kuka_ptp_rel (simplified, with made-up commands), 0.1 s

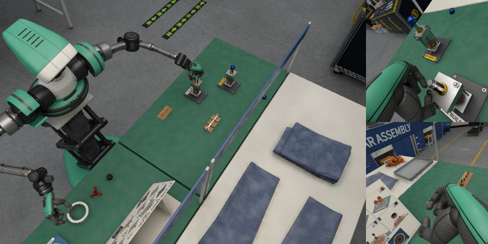R joints 96 95 -90 120 41 -58 127, 532 -442 272, 69 27 -67, 35 -94 -1, 6, tips 17 32 106, 18 62 108, 7 43 74, -9 40 66, -22 39 59. L joints 21 76 -13 83 45 -71 61, 476 638 128, 0 0 -100, -50 -87 0, 7, tips 17 -31 106, 18 -63 108, 7 -43 74, -10 -40 65, -21 -39 60. Torso joints 269. Base. Camera 1123 -467 1574, -30 45 -84, 82 57 2

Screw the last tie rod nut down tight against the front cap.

R: PTP_REL {A1 0.01, A2 -0.01, A3 0.01, A4 0.04, A5 -0.01, A6 -0.05, A7 0.02}
L: GRIP(0.0)
